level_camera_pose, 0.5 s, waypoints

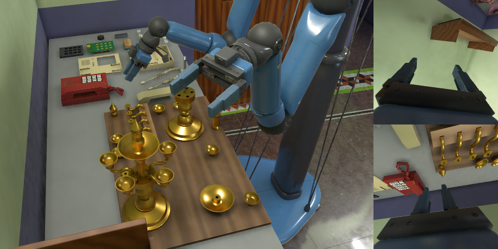R -223 780 1171, -55 82 -15, 27 0 -96, 30. L 16 416 548, -69 17 -70, 71 0 -70, 90. Base. Camera 955, 0 66 75, 100 0 0
R444695543445582485527500404030 L504604387431517430571500430090 B500500500

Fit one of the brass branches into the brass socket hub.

R458714506499600499526500404030
